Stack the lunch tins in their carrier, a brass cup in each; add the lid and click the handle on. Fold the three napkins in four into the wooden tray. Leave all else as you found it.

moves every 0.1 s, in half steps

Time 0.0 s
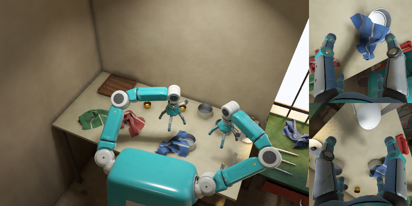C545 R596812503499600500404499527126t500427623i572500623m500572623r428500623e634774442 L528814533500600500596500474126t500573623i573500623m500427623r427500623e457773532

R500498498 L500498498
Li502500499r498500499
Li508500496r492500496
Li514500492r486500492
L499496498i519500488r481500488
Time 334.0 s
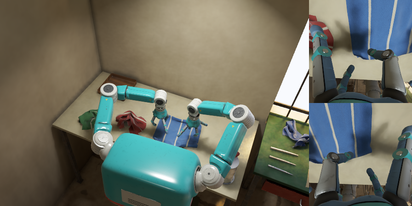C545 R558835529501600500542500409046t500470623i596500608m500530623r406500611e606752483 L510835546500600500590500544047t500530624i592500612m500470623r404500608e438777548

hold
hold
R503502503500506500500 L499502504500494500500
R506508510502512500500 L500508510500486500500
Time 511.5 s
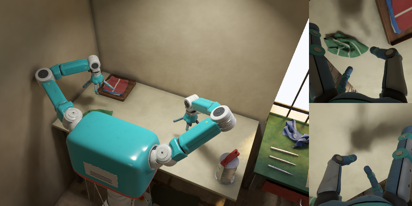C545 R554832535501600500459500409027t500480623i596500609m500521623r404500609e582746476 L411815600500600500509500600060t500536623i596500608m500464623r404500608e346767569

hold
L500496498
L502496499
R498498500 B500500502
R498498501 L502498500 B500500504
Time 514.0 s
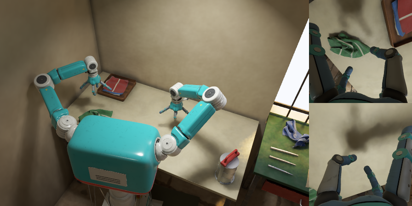C545 R534832559501600500484500401027t500480623i596500609m500521623r404500609e576746509 L407815598500600500505500600060t500536623i596500608m500464623r404500608e346769559

R494498499 L536496513500510500500 B501513524
R494496499502498500500 L536496513502510500500 B502514525
R494496501 L538498513502510500500 B502515526
R494498501 L538498513500510500500 B502516524
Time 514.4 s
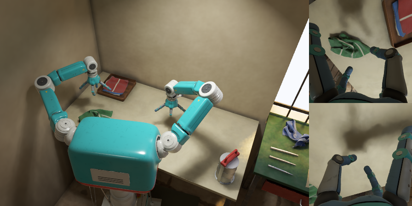C545 R526832565500600500492500400027t500480623i596500609m500521623r404500609e573746519 L406815597500600500505500600060t500537623i596500608m500464623r404500608e348770556

R496498499 L540498512500510500500 B502517525
R494496499 L538496511500508498500e531494516 B503518527
R492496500 L536496513500508498500e531494516 B504519527
L538498515500510500500 B504520525
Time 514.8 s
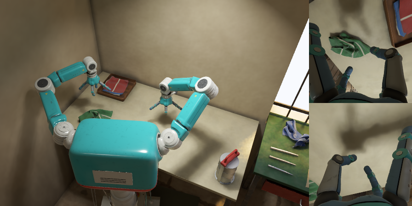C545 R518832571500600501500501400027t500480623i596500609m500521623r404500609e568746529 L405815597500600500504500600060t500536623i596500608m500464623r404500608e350769551

R499498498 L544500514500512500500 B504521522
L546496513502510500500 B504522523
R497496495 L542494514502510500500 B504523522
L540498513500510500500 B503524522
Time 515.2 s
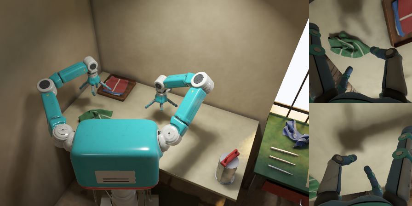C545 R511832575500600500507500400027t500480623i596500609m500521623r404500609e564746537 L406815597500600500505500600060t500537623i596500608m500464623r404500608e353770549

R497498497 L540498512500510500500 B503525523
R495496497 L537496509500508500500 B503525525
R492496498 L533496510500508500500 B503527523
L538498513500510500500 B503528521
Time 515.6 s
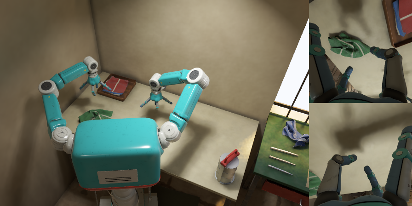C545 R503832579500600500514500401027t500480623i596500609m500521623r404500609e559746546 L406815597500600499505501600060t500537623i596500608m500464623r404500608e356770546

R501498496500502500500 L538496511502510500500 B503528521
R499498496 L537498511500508498500 B503530518
R499498494 L537498511500508498500 B503530519
R499496496 L533496510500508500500 B503531518
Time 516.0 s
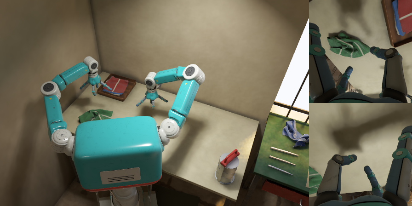C545 R496832582500600500520500402027t500480623i596500609m500521623r404500609e554746553 L407815598500600500505500600060t500537623i596500608m500464623r404500608e360770544

L533496510500508500500 B502532516
R501496496500502500500 L533496510502508500500 B502533516
R499496496 L530496505502508500500 B502533520
R494498499500500500500 L519498507 B502534516
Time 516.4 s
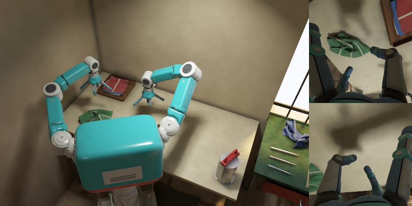C545 R491832584500600500524500403027t500480623i596500609m500521623r404500609e550745559 L407815598500600500506500600060t500537623i596500608m500464623r404500608e363770541

R500500498 L525500508500506500500 B502535513
L530496505500508500500 B502536514
R501496494500502500500 L525496506500506500500 B502536511
R503496497 L521498507500504500500 B501537509
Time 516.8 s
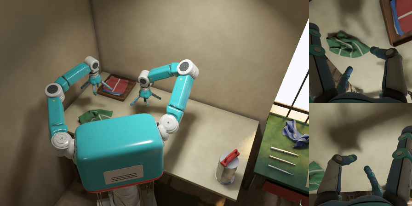C545 R487832586500600500527500404027t500480623i596500609m500521623r404500609e547745563 L408815599500600500506500600060t500537623i596500608m500464623r404500608e366771540

L521496505500504500500 B501537509
R501496496 L516496500500504500500 B501537512
L508498502 B501538509
R501498496500502500500 L512498503500504500500 B501539507
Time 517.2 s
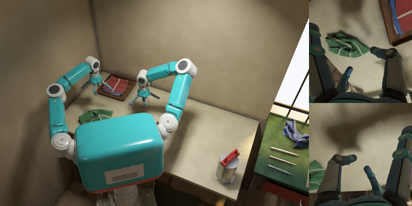C545 R484832587501600500529500404027t500480623i596500609m500521623r404500609e546745565 L408815599500600499506501600060t500537623i596500608m500464623r404500608e368771540

R505498495 L516496502 B501539506
R505498497 L510496500502502500500 B501539503
R505498497 L508498502502502500500
R507498496500502500500 L508496502500502500500
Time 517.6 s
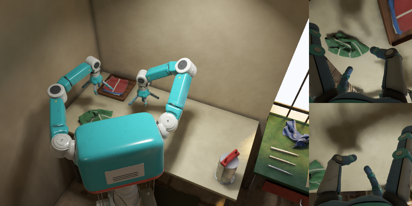C545 R484832587500600500530500405027t500480623i596500609m500521623r404500609e546745566 L410815599500600500508500600060t500537623i596500608m500464623r404500608e370771539

L506496499
R502496499
L500498500
hold
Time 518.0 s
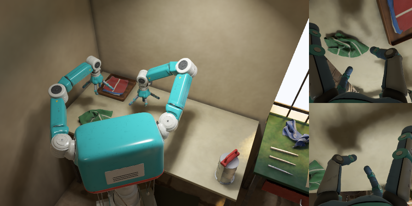C545 R485832587500600500529500404027t500480623i596500609m500521623r404500609e546745566 L410815600500600500508500600060t500537623i596500608m500464623r404500608e371771540

hold
hold
R490498500500492500500t500497500m500503500 L496500491500496500500t500494500m500506500 B500500500
R479498501500484500500 L490504481500492500500t500488500m500512500
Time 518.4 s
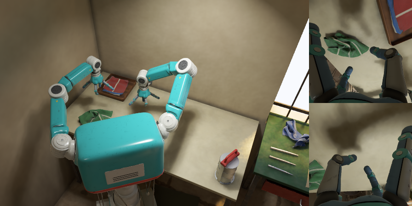C545 R484832587500600500529500404027t500480623i596500609m500521623r404500609e546745566 L410815599500600500508500600059t500536623i596500608m500464623r404500608e370771539

R469496503500478500500t500497500 L480510471500486500500t500488500m500512500
R463496508500474500500 L482514463500484500500t500496500m500503500
R459498509500468500500 L479514460500482500500t500493498i499500501m500511497r501500501
R455498508500466500500 L475514457500480500500t500497500i501500500m500504500r500500499
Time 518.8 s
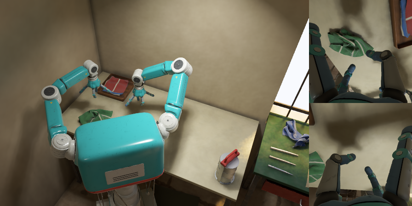C545 R476832588500600500549500413033t500476623i596500609m500523623r404500609e539747569 L406818592500600500496500600037t500525623i596500608m500475623r404500609e360772536

R453498508500464500500 L475516457500480500500t500494498i499500501m500509497r501500500
R453496508500464500500 L475516457500480500500t500487494i496500503m500518491r503500502
R453498508500466500500 L475516457500480500500t500498500i499500501m500504499r498500498
R453498508500466502500 L475516457500480500500t500495498i497500502m500509497r499500499
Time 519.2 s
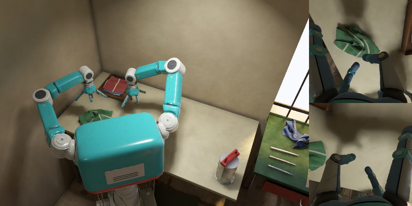C545 R466832591501600500571499429034t500476623i596500609m500523623r404500609e530750572 L400823583500600500480500598012t500514619i594500610m500489618r409500613e350773531

R453498508500464502500 L477518458498480500500t500507504i502500498m500489506r495500496
R453500509500464500500 L479520458498480500500t500506503i502500498
R451502509502466500500 L480520462500482500500i503500498r495500495
R449504507502466500500 L481522467500484500500r498500498
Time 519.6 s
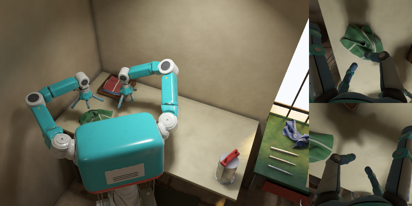C545 R455833593500600500587500450034t500476623i596500609m500523623r404500609e521754575 L395828574500600500466500594028t500521623i596500608m500480623r405500610e341775526

R449506507500466500500 L484522472500484500500r498500498
R449510507500466500500 L485522476500484500500r497500497
R449512507500466500500 L487524476500486500500
R449512507500468500500e449522498 L489524477500486500500
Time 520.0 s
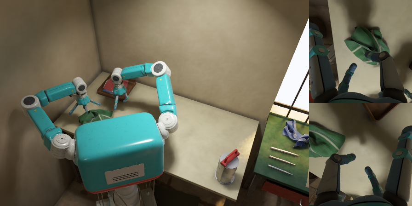C545 R444835595501600500597499475034t500476623i596500609m500523623r404500609e510759576 L392833569500600500455500589030t500522623i596500608m500478623r406500610e336777522

R449510507500468500500 L489526477500486500500
R449510507500468500500 L487524476500486500500
R455510506500470502500 L489522477500488500500
R462508505501474502500 L490520481500488500500
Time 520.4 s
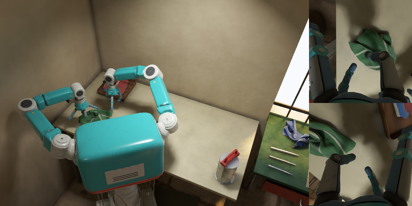C545 R433838596500600499600500498034t500476623i596500609m500523623r404500609e500765575 L389839564500600500446500584030t500522623i596500609m500478623r406500610e333780519

R470506503502480500500 L493514486500492500500
R479502501500486500500 L496508489500494500500
R490500500500494500500
R498498500 L500498498
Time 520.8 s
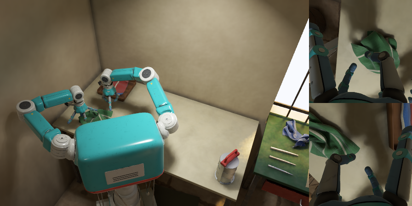C545 R428839597500600500600500509034t500476623i596500609m500523623r404500609e495768574 L388842562500600500442500581030t500522623i596500609m500478623r406500610e331781518

hold
hold
R499500498 L499498498500494500500t500499499m500502499r498500498
R497502497 L499500498500488500500t500495498i499500501m500507497r499500499
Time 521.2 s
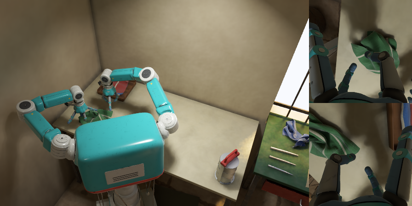C545 R428840597500600500600500509034t500476623i596500609m500523623r404500609e494768574 L388842562500600500441500580030t500521623i596500609m500478623r406500610e331781518

R493506496 L499504498500482500500t500499500i500500499m500501500r498500498
R491510494 L497506495500476500500t500496499i499500500m500506498r498500499
R491512494500502500500 L497506495500474500500t500493497i497500502m500511495r501500501
R489510493 L497504495500472500500t500501501i503500497m500498501r498500498
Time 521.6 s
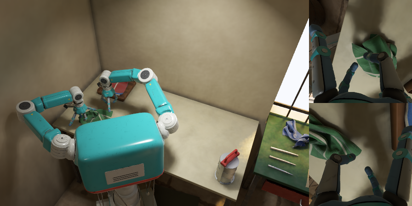C545 R426842597500600500600500508034t500476623i596500609m500523623r404500609e492770574 L387844562500600500428500570018t500516621i592500612m500485621r406500610e331782517

R489510493 L497506495500470500500i503500497r498500498
R489512493502502500500 L495506495500470500500i506500494m500493503
R489512493 L497506495500470500500i503500497r497500497
R487512493 L497506495500470500500
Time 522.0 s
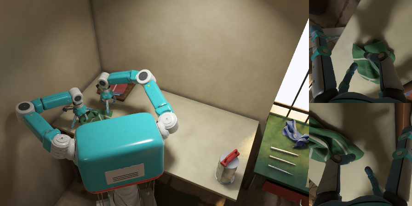C545 R423845595500600500600500507034t500476623i596500609m500523623r404500609e490772573 L386845561500600500414500551025t500520623i593500612m500481623r406500611e330782516

R489512493 L497506495500472500500i503500497
R489512493500502500500 L497506495500472500500
R489510493 L497506495500470502500i503500497
R489510493 L497506495500470502500e500498500
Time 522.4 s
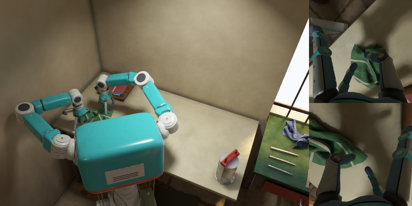C545 R421849594500600500600500506034t500476623i596500609m500523623r404500609e487774572 L385847560500600500405500531026t500520623i592500612m500481623r406500610e329783516

R491510494 L497504495500474500500
R491508494 L497502495500478500500
R493504496500502500500 L499502496500484500500
R497502497 L499502498500490500500
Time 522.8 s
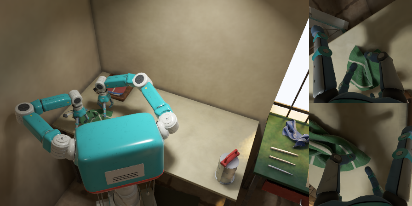C545 R419851594500600500600500506034t500476623i596500609m500523623r404500609e485776572 L385849560500600500401500515026t500520623i591500613m500481623r406500610e329783515

R499500498 L499500498500494500500
hold
R500498498 L500496498
hold
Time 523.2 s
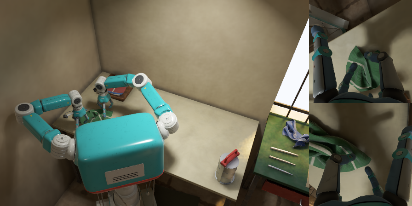C545 R418851593500600500600500505034t500476623i596500609m500523623r404500609e485777571 L384849560500600500401500512026t500520623i591500613m500481623r406500610e329783515

hold
hold
R500500498 L502502499
R500504498 L502508499
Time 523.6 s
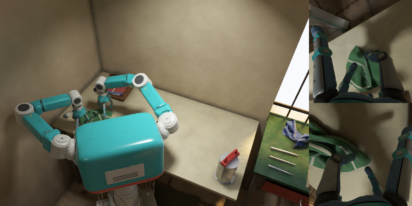C545 R418852593500600500600500505034t500476623i596500609m500523623r404500609e485777571 L385849560500600500401500512026t500520623i591500613m500481623r406500610e329784515

R500512498 L502516499
R500516498 L502520499
R500518498 L502522499
R500516498 L502522499
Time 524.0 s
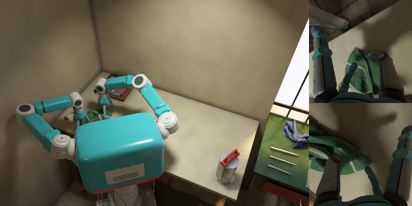C545 R418855593500600500600500505034t500476623i596500609m500523623r404500609e484779571 L385854560500600500401500512026t500520623i591500613m500481623r406500610e329786516

R499516498 L500524498
R499516498 L500522498
R500512498 L502516499
R500506498 L502508499
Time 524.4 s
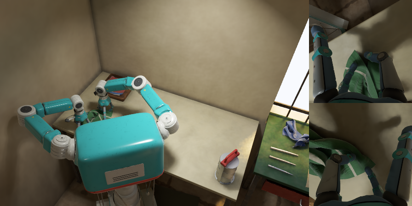C545 R418859593500600500600500505034t500476623i596500609m500523623r404500609e483782571 L385859560500600500401500512026t500520623i591500613m500481623r406500610e330789516

hold
R500498498 L500498498
hold
hold
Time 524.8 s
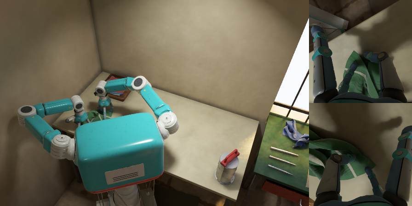C545 R418860593500600500600500505034t500476623i596500609m500523623r404500609e483782571 L385860560500600500401500512026t500520623i591500613m500481623r406500610e330790516

R500498498 L500498498
R500502498 L500502498
R500504498 L500504498
R500504498 L500504500
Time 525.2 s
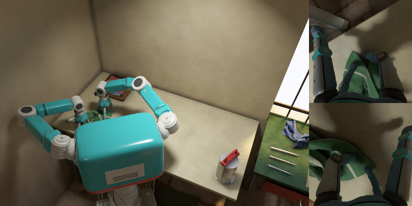C545 R418861593500600500600500505034t500476623i596500609m500523623r404500609e483782571 L385860559500600500401500512026t500520623i591500613m500481623r406500610e330790516

R500504498 L500504500
R500504498 L500504498
R500504500 L500504498
hold
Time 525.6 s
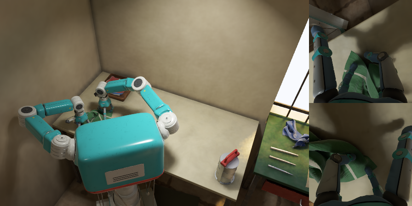C545 R418861593500600500600500505033t500477623i596500609m500523623r404500609e483783571 L385861560500600500401500512026t500520623i591500613m500481623r406500610e330790517

L500504498m500499501
R502504499m500501500
Rt500499501
hold
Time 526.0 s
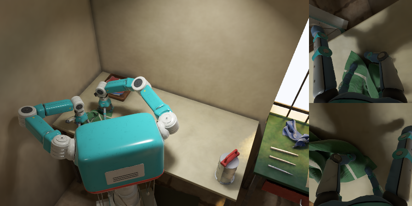C545 R418861593500600500600500505033t500477623i596500609m500523623r404500609e483783571 L385861560500600500401500512026t500520623i591500613m500481623r406500610e330791517

R502504499500500500500 Lm500498501
Rm500501501 Lt500499500
hold
Rt500498501
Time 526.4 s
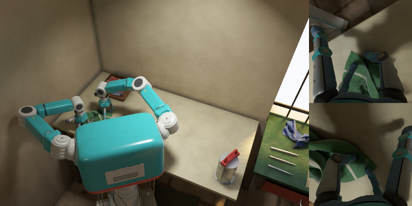C545 R418861593499600500600501505033t500477623i596500609m500523623r404500609e484783571 L385861560500600500401500512026t500520623i591500613m500481623r406500610e330791517

Rt500504500m500496500 Lt500495500i505500496m500504501r498500498
Rt500505500
Rm500495500 Lt500495500m500504500
Rt500504500m500496500 Lt500495500m500505500
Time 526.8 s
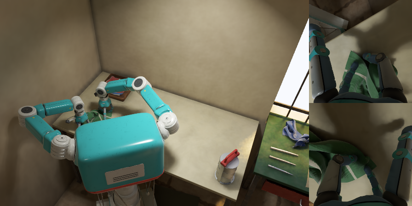C545 R418861593499600500600501505025t500481623i596500609m500520623r404500609e483783571 L385861560500600500401500512017t500516623i595500610m500485623r406500611e330791517

Rt500504500m500496500 Lt500495500m500504500
Rt500504501m500496501 Lt500495500m500504501
Rt500504501m500496501 Lt500495500m500504501
Rt500504501m500496501 Lt500495500m500504500
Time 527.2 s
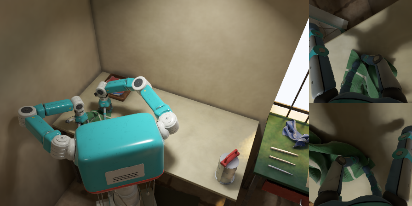C545 R418861593499600500600501505015t500486623i596500609m500515623r404500609e483783571 L385861560500600500401500512007t500510623i596500609m500490623r406500611e330791517

R500506500t500505500m500495500 Lt500495500m500505500
Rt500505500m500495500 Lt500495500m500504500
R502504499t500505500m500495500 L500504498t500494499m500505500
Rt500504500m500496500 Lt500494499m500506502
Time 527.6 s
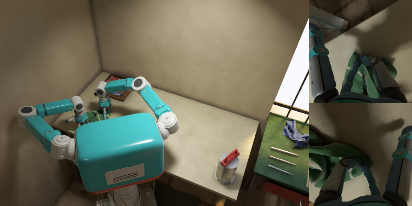C545 R418861593499600500600501505003t500493623i596500609m500510623r404500609e483783571 L385861560499600500401499512000t500507624i596500609m500493624r406500611e330790517

Rt500504500m500496500 L502504499t500495498m500506501
R502506499t500505500m500495500 L500504498t500486493i499500501m500515491r499500499
Rt500501500m500494500 Lt500476485i497500503m500525479r501500501
R502506499t500510494i499500501m500487492r501500500 Lt500470479i494500505m500532470r504500503
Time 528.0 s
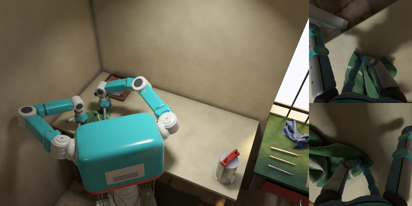C545 R418861593499600500600501505001t500494625i596500609m500508625r404500609e483783571 L385860560500600500401500512000t500508626i595500610m500495625r407500611e330790517

Rt500519487i497500503m500475482r503500502 L500504498i493500505r505500504
R500504498t500526482i494500505m500468473r505500504 Li494500504m500533471r506500504
Ri493500505r505500504 Li495500504r505500504
R502504499i494500504r504500503 Li494500504r505500504
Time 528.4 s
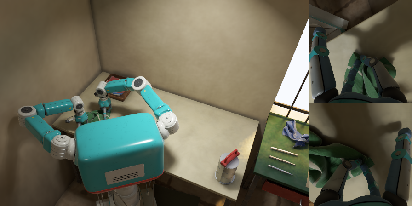C545 R418861593499600500600500505000t500495624i591500613m500507624r411500615e483783571 L385861560500600500401500512000t500507625i588500615m500495625r413500616e330790517

Ri495500504r503500502 Lr505500503
Ri494500504 Lr502500501
Rt500524482 Li496500502r502500501
Rr499500499 Li496500502r503500502
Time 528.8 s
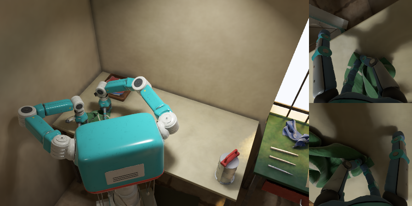C545 R418861593499600500600501505000t500495624i584500618m500508624r417500619e483783571 L385861560500600500401500512000t500507625i582500619m500494625r416500618e330790517

R502506499i495500503 Li496500502r504500502
Ri495500503 L500504498i496500502
R502504499r497500498 Li496500502r501500501
Ri498500501 Lr502500501
